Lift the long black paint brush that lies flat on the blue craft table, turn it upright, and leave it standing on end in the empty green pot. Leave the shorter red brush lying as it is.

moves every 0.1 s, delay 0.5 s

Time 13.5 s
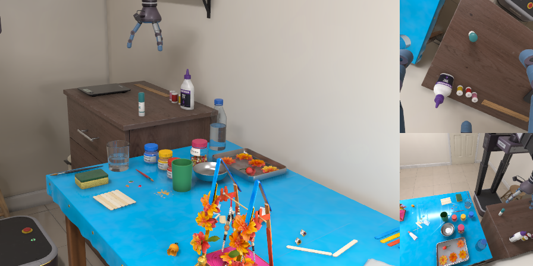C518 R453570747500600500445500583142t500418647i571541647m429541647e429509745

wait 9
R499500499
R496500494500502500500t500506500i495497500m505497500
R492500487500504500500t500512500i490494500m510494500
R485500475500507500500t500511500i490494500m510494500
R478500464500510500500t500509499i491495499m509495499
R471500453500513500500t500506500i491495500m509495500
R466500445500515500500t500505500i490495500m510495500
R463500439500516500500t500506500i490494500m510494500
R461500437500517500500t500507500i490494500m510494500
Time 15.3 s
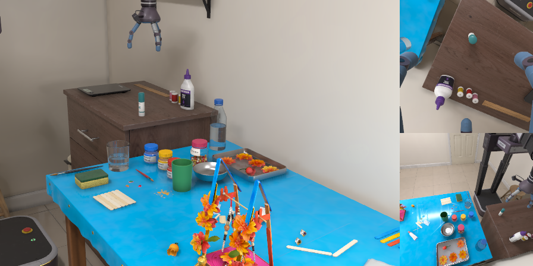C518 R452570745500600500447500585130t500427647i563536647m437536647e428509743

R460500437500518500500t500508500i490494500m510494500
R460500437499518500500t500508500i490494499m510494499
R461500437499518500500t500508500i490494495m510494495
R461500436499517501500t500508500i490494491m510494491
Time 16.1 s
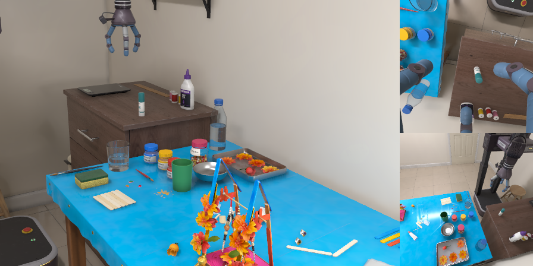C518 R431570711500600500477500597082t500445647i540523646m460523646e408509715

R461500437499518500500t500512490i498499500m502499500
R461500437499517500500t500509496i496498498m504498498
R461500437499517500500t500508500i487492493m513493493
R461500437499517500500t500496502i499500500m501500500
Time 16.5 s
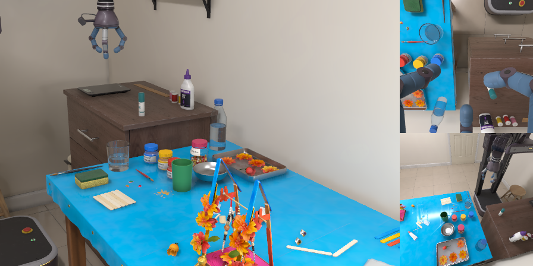C518 R418570688500600501498499600052t500459643i526515633m474515633e394509695

R461500437500518501500t500499498m497501502
R461500438500518501500t500500497i506504504
R465500443500516501500t500501498i502501501m498501501
R469500451499513500500t500506497i491494495m509495495
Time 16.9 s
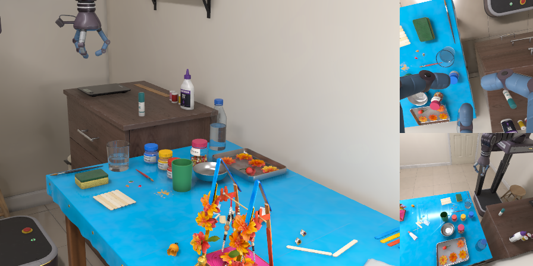C518 R406570668500600500517499599036t500471635i522512631m478513631e383509679

R477500463499510500500t500499499i501500500m499501500
R484500475499507500500t500501500
R491500486
R496500493
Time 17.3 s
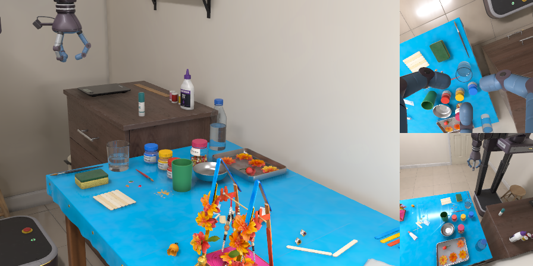C518 R395570651500600501533499594039t500471633i523514632m476513632e376509667

hold
hold
R500500500
hold
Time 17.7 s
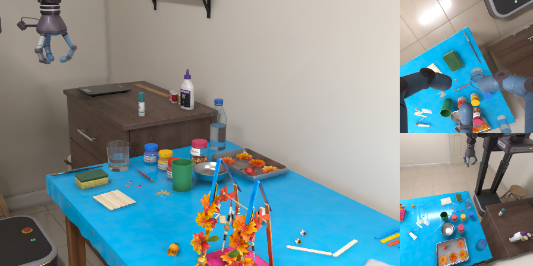C518 R388570639500600500543500590038t500472633i522513632m477513632e369509656

R500500501
R500500505
R501500509
R501500509
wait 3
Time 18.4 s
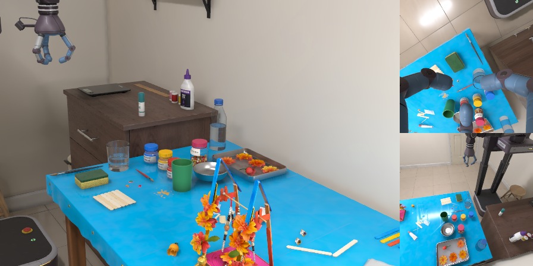C518 R388570638500600500544500590039t500472633i524514632m476514632e368509655

hold
R500501500
R500503500
R500507500e500507500
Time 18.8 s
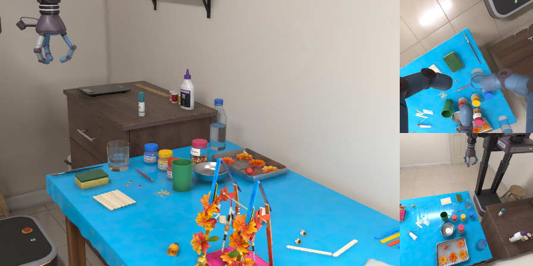C518 R388570640500600500544500590039t500472633i524514632m476514632e369509657

R500512500e500512500
R500517500e500517500
R500521500e500521500
R500526500e500525500
R500530500e500528500
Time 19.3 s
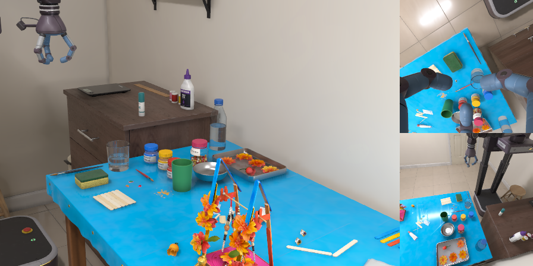C518 R388571641500600500544500590039t500472633i524514632m476514632e369510657

R500535500e500530500
R500537500e500531500
R500537500e500531500
R500538500e500531500
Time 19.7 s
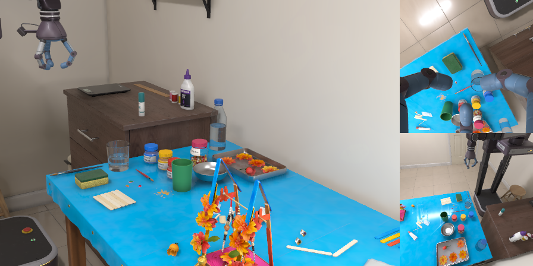C518 R388577641500600500544500590039t500472633i524514632m476514632e369515657

R500538500e500531500
R500538500e500531500
R500537500e500531500
R500539500e500531500
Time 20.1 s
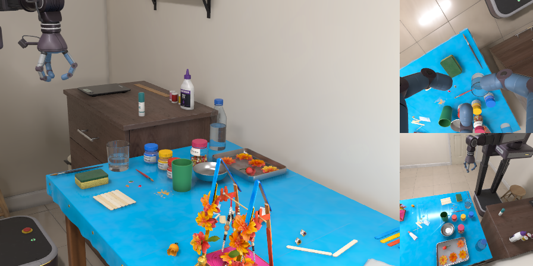C518 R388585641500600500544500590039t500472633i524514632m476514632e368523657

R500539500e500531500
R500537500e500531500
R500537500e500531500
R500538501e500531500
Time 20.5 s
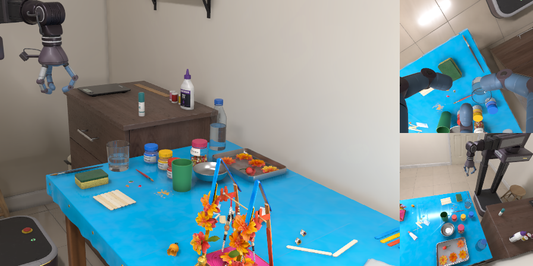C518 R388595641500600500544500590039t500472633i524514632m476514632e368533657

R500538501e500531500
R500538500e500531500
R500538500e501531500
R500539500e501531499
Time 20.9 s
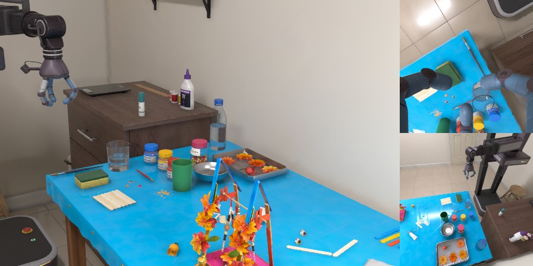C518 R388605641500600500544500590039t500472633i524514632m476514632e368543657

R500537500e501531500
R500537500e501531500
R500537500e501531500
R500538500e501531500
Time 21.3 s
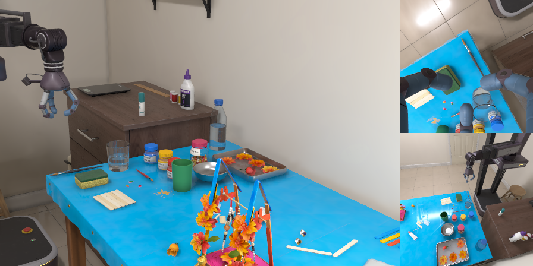C518 R388615641500600500544500590039t500472633i524514632m476514632e368553657

R500538500e501531500
R500538500e501531500
R500537500e501531500
R500537500e501531500
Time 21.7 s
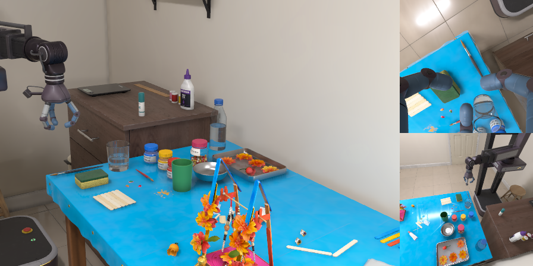C518 R388625641500600500544500590039t500472633i524514632m476514632e368563657

R500538500e501531500
R500537500e501531500
R500538500e501531500
R500537500e501531500
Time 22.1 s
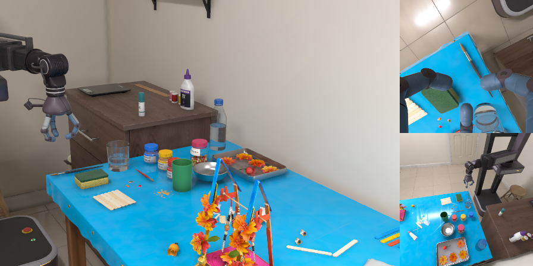C518 R388635641500600500544500590039t500472633i524514632m476514632e368573657

R500537500e501531500
R500535500e501531500
R500532500e501531500
R500527500e501527500
